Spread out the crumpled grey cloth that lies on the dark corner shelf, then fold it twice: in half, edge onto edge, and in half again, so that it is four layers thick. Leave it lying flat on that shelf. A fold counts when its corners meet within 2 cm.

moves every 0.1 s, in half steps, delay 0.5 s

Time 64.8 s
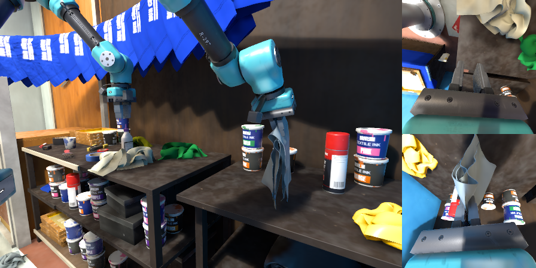C508 R554519386537590524420518557003 L424510452499600500558501581022

hold
hold
hold
hold
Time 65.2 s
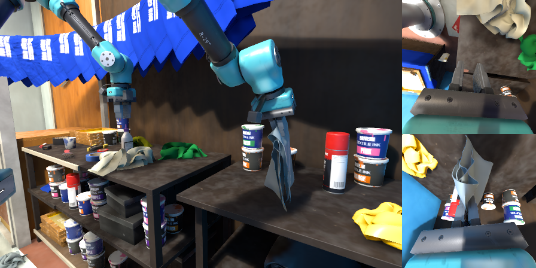C508 R554519386537590524420518557003 L424510452499600500558501581022

hold
hold
hold
hold
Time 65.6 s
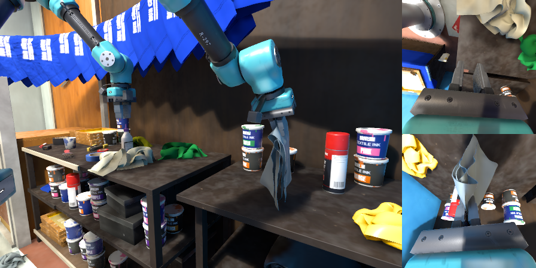C508 R554519386537590523420518557003 L424510452499600500558501581022

hold
hold
hold
hold
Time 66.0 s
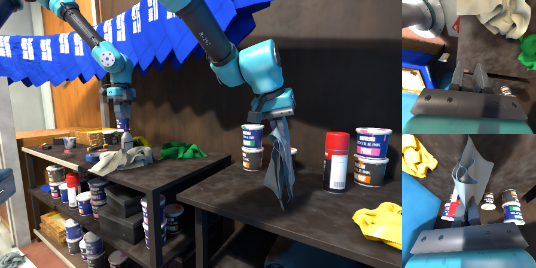C508 R554519386537590523420518557003 L424510452499600500558501581022

hold
hold
hold
hold
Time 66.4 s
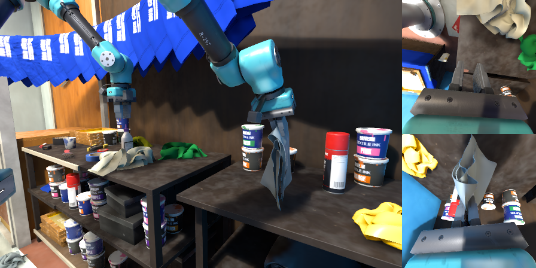C508 R554519386537590523420518557003 L424510452499600500558501581022

hold
hold
hold
hold
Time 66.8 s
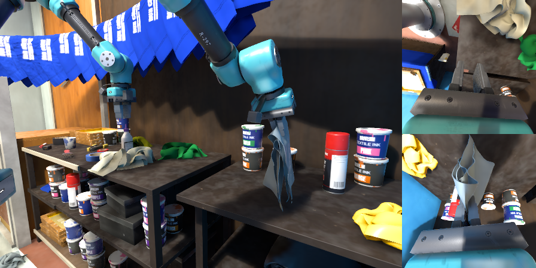C508 R554519386537590523420518557003 L424510452499600500558501581022

hold
hold
hold
hold
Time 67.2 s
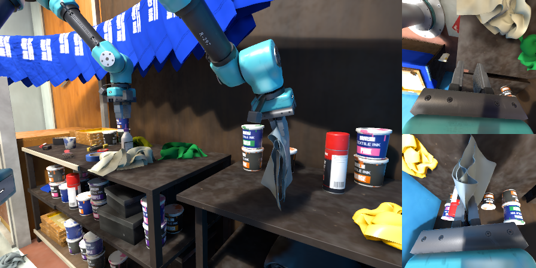C508 R554519386537590523420518557003 L424510452499600500558501581022

hold
hold
hold
hold
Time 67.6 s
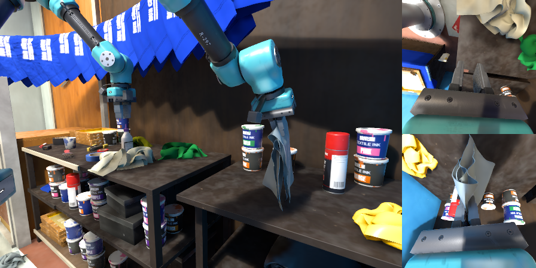C508 R554519386537590523420518557003 L424510452499600500558501581022

hold
hold
hold
hold
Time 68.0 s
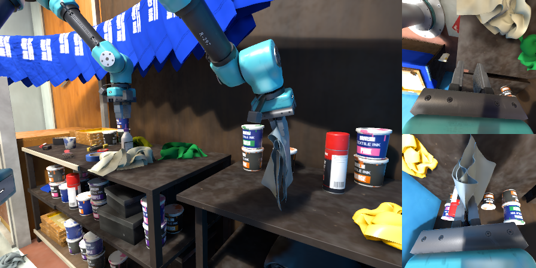C508 R554519386537590523420518557003 L424510452499600500558501581022

hold
hold
R480500514496500507500
R460500531492500512500
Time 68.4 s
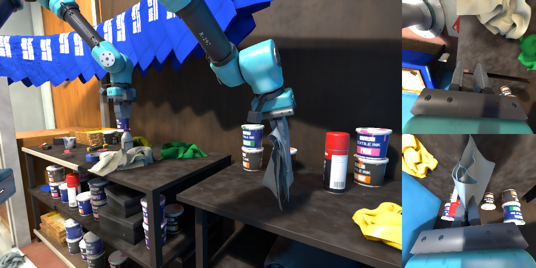C508 R554519386537590523420518557003 L424510452499600500558501581022

R444498544488500516500
R438498547487502518500
R430500554486502520500
R430500554486502520500
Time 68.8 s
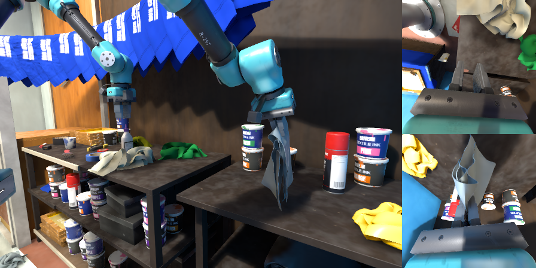C508 R554519386537590523420518557003 L424510452499600500558501581022

R430498554486502520500
R430498554485502521500
R432498552486500522500
R430500554487500521500
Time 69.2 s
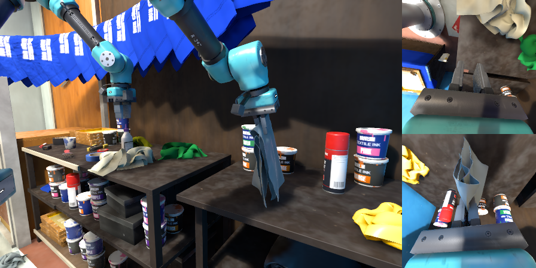C508 R543519395527595516418513556003 L424510452499600500558501581022

R432500552486502520500
R432500552486502520500
R436500550487502518500
R438498547487502518500
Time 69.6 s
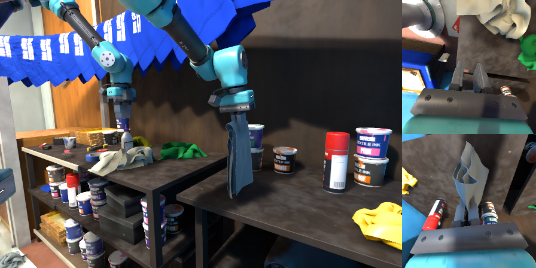C508 R528518407512599505418507556003 L424510452499600500558501581022

R450500536490500515500
R464500527494500510500
R483500514498500506500
hold
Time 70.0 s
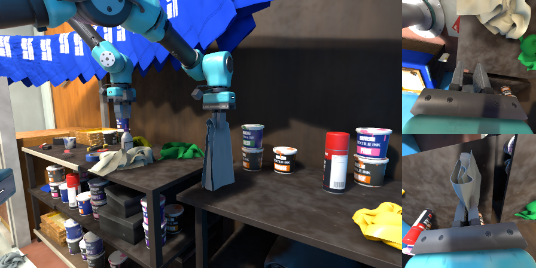C508 R513518419497600495418500557003 L424510452499600500558501581022

hold
hold
hold
hold
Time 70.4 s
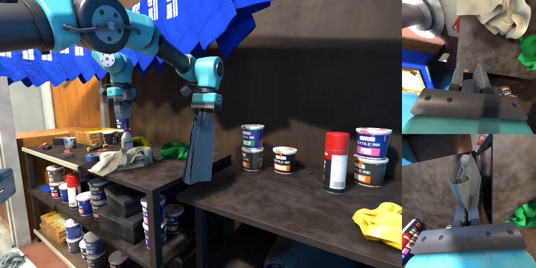C508 R502518427486598487418496557003 L424510452499600500558501581022

hold
hold
hold
hold
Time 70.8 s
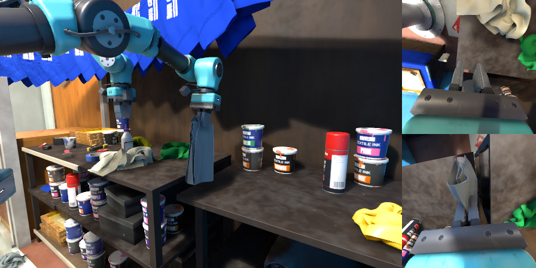C508 R501518428485598487418495557003 L424510452499600500558501581022

hold
hold
hold
hold
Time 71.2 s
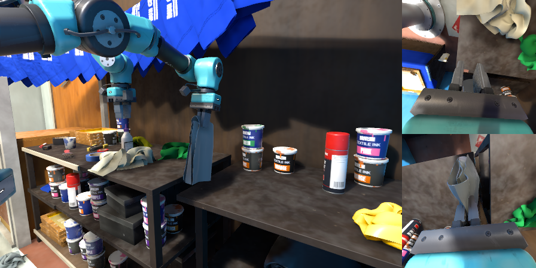C508 R501518428485598487418495557003 L424510452499600500558501581022

hold
hold
hold
hold
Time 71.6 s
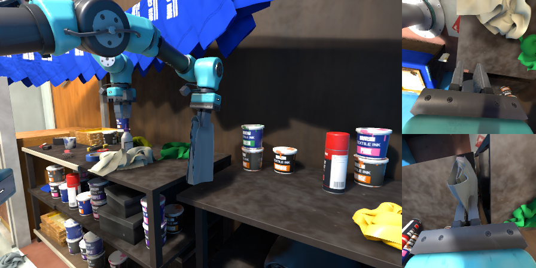C508 R501518428485598487418495557003 L424510452499600500558501581022

hold
hold
hold
hold
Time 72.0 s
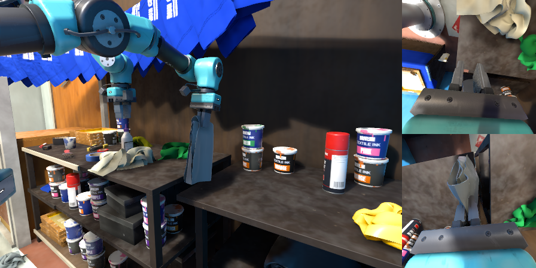C508 R501518428485598487418495557003 L424510452499600500558501581022

hold
hold
hold
hold
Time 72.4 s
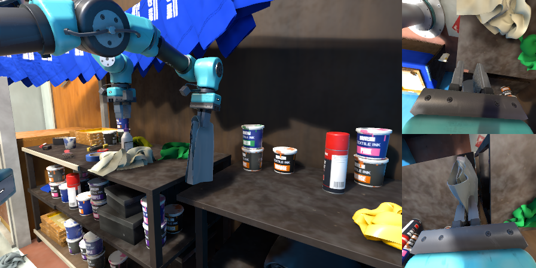C508 R501518428485598487418495557003 L424510452499600500558501581022

hold
hold
R512512489502502501500
R525526477505502504500
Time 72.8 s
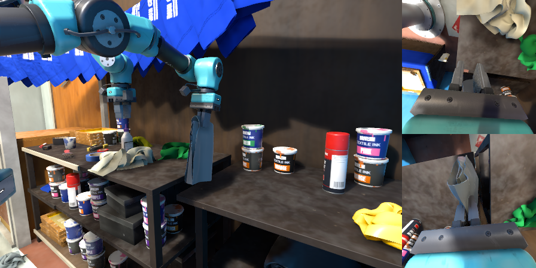C508 R501518428485598487418495557003 L424510452499600500558501581022

R536536467507500504500
R541538464507500504500
R543538463507500504500
R544538461509500505500
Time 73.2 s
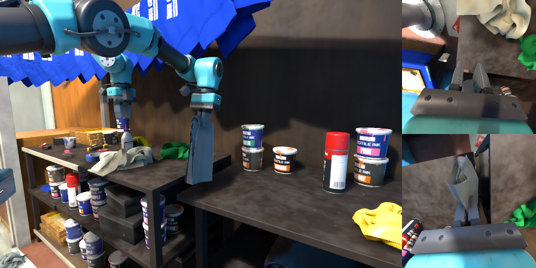C508 R501518428485598487418495557003 L424510452499600500558501581022

R544538461510502503500
R543542463509502502500
R538544464507500504500
R537548466507500504500
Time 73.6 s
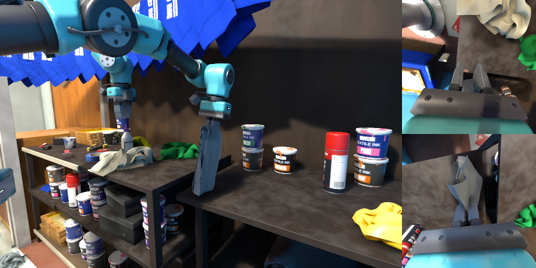C508 R509526420483598492419490558003 L424510452499600500558501581022

R537548466509502502500
R536548467509502502500
R536550467509500505500
R535550469509500505500
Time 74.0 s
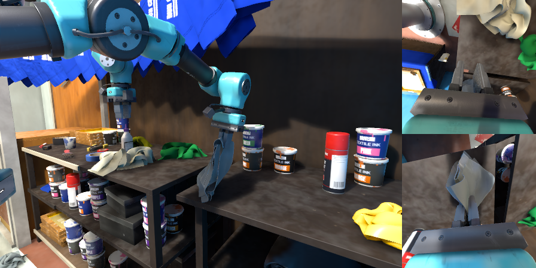C508 R519535412480598499420484557003 L424510452499600500558501581022

R535552469510502503500
R532554469512502505500
R532552469512502508500
R530552471512502508500
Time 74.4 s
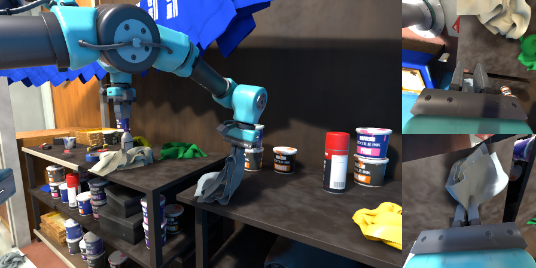C508 R526544405478597505420479557003 L424510452499600500558501581022

R528548474510502506500
R523538480509502505500
R512522489506500502500
hold
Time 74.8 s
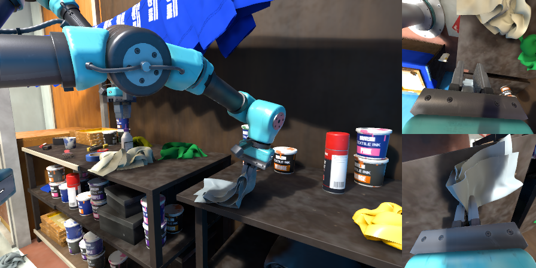C508 R534557398474596514422471555003 L424510452499600500558501581022

R500500500
hold
R499498502 L500502497498498499540
R489482509496500499500 L507508482493492489540
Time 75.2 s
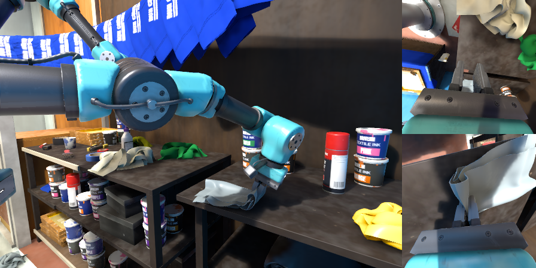C508 R539567392470593521424463554003 L424510452499600500558501581022

R482462518493500496500 L519514466488486477539
R475448523490498494500 L524516457487484473500
R471444525488498492500 L526518457487482473500
R469440526488502492500 L529522454485482471500
R472442526488506495500 L533524452485482471500
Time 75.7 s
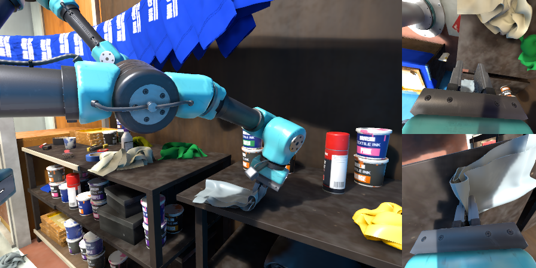C508 R539567393470593521424463554003 L424511451501600498557501582030

R471442525487514497500 L537526450485480474500
R471440525484522497500 L541528449485478474500
R472440523486526498500 L547530445487478475500
R472442523486528498500 L551534441487478475500
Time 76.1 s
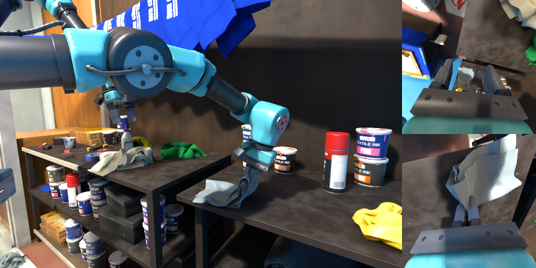C508 R533555398475596513422472556003 L430515442522597490546499589065

R472440523486528498500 L553536438490478475500
R473438522484526497500 L556538435491478477500
R484436513485526495500 L558540436493482478500
R493436505487526497500 L559538440496484480500
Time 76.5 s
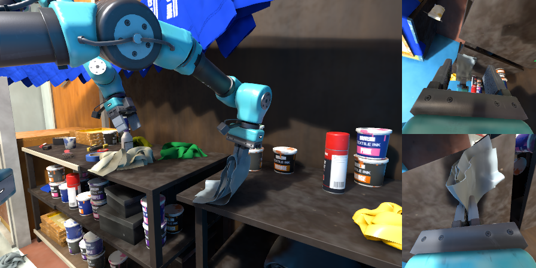C508 R527542403479598505429481568003 L438520431543589485532501595065

R504448493489522498500 L562538443497486482500
R510460488490516499500 L565540443499486483500
R509478489494510500500 L565540445500486484500
L568540448503486481500
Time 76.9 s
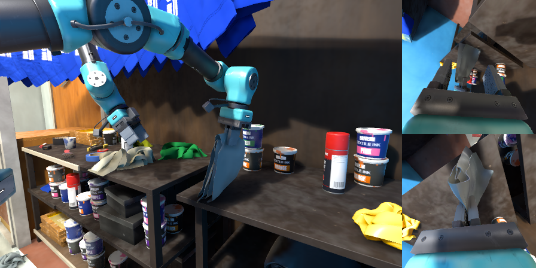C508 R521529408481598498445491583003 L451529417560578486516505599065

L567540452503484479500
L565540455504480477500
L560538464505478475500
L552534476508478475500
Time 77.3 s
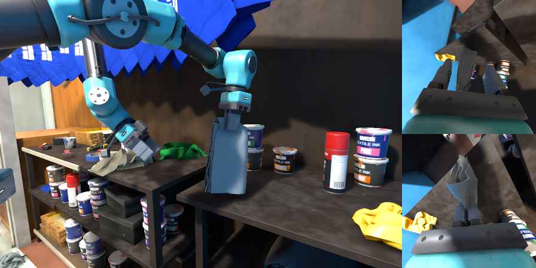C508 R522518407482598493458499591003 L464537404572569493505505600065

L546532484509476474500
L539528489509476474500
L533524492508476475500
L531520495508476475500
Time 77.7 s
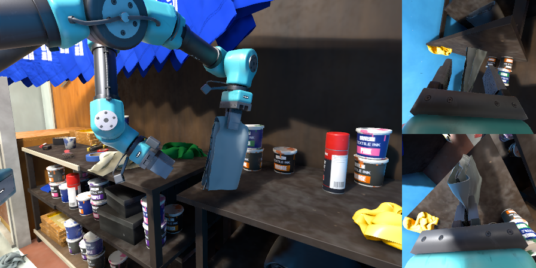C508 R523518406482598493458499591003 L479546394582557505492503600065

L527518497509476474500
L523516501510478477500
L511510502506486484500
L503504500
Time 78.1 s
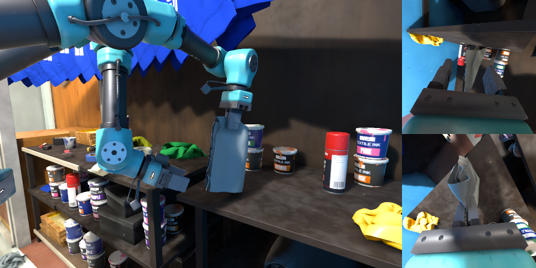C508 R523518406482598493458499591003 L489553390589539523475500597065

hold
hold
hold
hold
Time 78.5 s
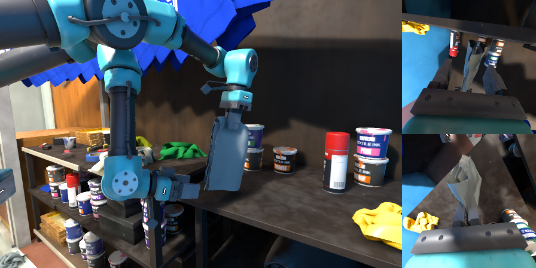C508 R523518406482598493458499591003 L494557390589521540459500591065

hold
hold
hold
hold
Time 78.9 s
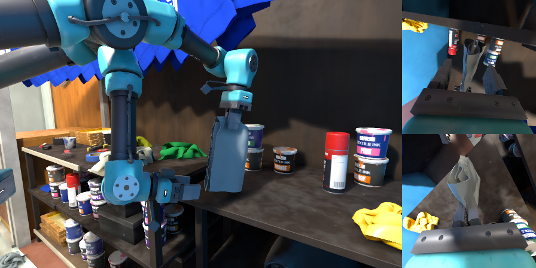C508 R523518406482598493458499591003 L494557390589520541458500591065

hold
hold
L512498510500496500500
L526496522500490500500
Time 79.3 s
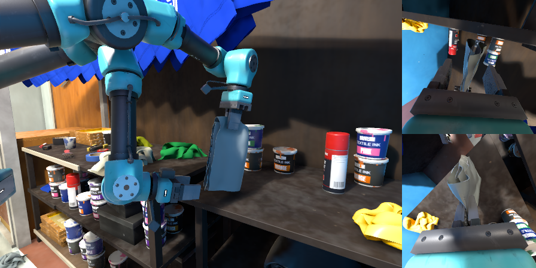C508 R523518406482598493458499591003 L494557390589520541458500591065

L533496526500486500500
L536498526500486500500
L536500526500490500500
L537504524500492500500
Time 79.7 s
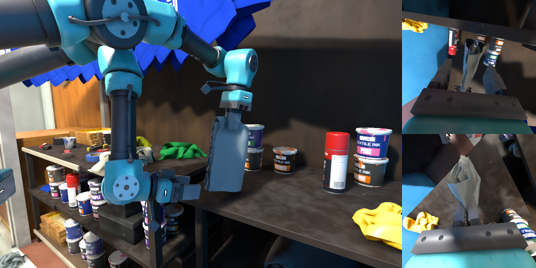C508 R523518406482598493458499591003 L494557390589520541458500591065

L536504520499492502500
L529504515500492500500
L516502509
hold
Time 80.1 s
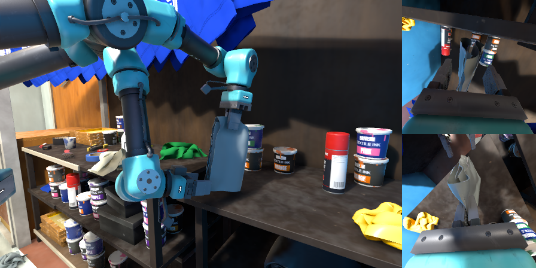C508 R523518406482598493458499591003 L502556396585520550449500586065

hold
hold
L500502500500500500460
L500502500500500500460
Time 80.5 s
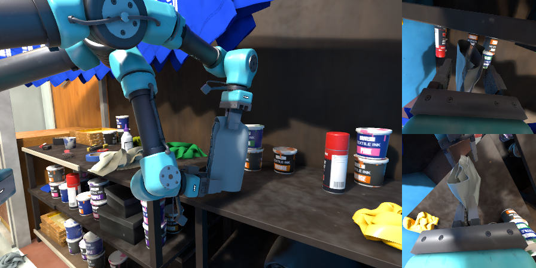C508 R523518406482598493458499591003 L509557400582520554445500583065

L500502500500500500460
L500498500500500500460
L500498500500500500460
L500500500500500500467
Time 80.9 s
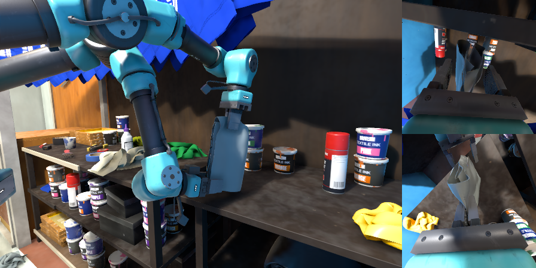C508 R523518406482598493458499591003 L509557400582520554445500583064

hold
hold
hold
hold
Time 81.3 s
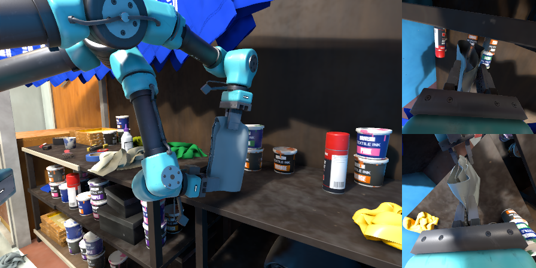C508 R523518406482598493458499591003 L509557400582520554444500583029

hold
hold
hold
L500500500500500500540
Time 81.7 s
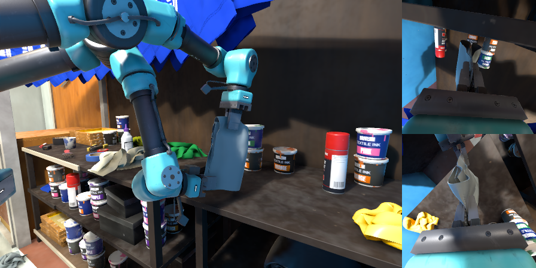C508 R523518406482598493458499591003 L509557400582520554444500583005

L500500500500500500540
L500500500500500500540
L500500500500500500540
L500500500500500500537
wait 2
